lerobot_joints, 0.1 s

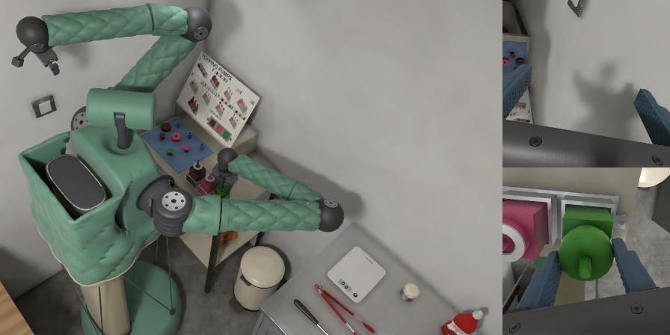R joints 90 42 -110 138 -106 77 -100, 474 -96 135, 0 0 -100, 31 -95 0, 54. L joints 134 -14 9 137 -148 -96 -158, 8 362 749, 23 51 -83, -12 86 50, 110. Torso joints 754. Base. Camera -418 -879 1713, 52 38 -76, 72 -68 15
{"right_j1.pos": 89.8, "right_j2.pos": 42.0, "right_j3.pos": -109.9, "right_j4.pos": 137.9, "right_j5.pos": -105.6, "right_j6.pos": 76.9, "right_j7.pos": -100.1, "right_grip.pos": 49, "left_j1.pos": 133.6, "left_j2.pos": -13.7, "left_j3.pos": 9.4, "left_j4.pos": 136.7, "left_j5.pos": -148.4, "left_j6.pos": -95.8, "left_j7.pos": -158.1, "left_grip.pos": 100, "t1.pos": 754.1, "forward.pos": 0.0, "left.pos": 0.0, "turn_left.pos": 0.0}

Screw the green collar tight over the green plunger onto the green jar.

{"right_j1.pos": 87.3, "right_j2.pos": 42.5, "right_j3.pos": -107.6, "right_j4.pos": 137.8, "right_j5.pos": -106.3, "right_j6.pos": 78.6, "right_j7.pos": -71.6, "right_grip.pos": 42, "left_j1.pos": 133.6, "left_j2.pos": -13.7, "left_j3.pos": 9.4, "left_j4.pos": 136.7, "left_j5.pos": -148.4, "left_j6.pos": -95.8, "left_j7.pos": -158.1, "left_grip.pos": 100, "t1.pos": 754.0, "forward.pos": 0.0, "left.pos": 0.0, "turn_left.pos": 0.0}
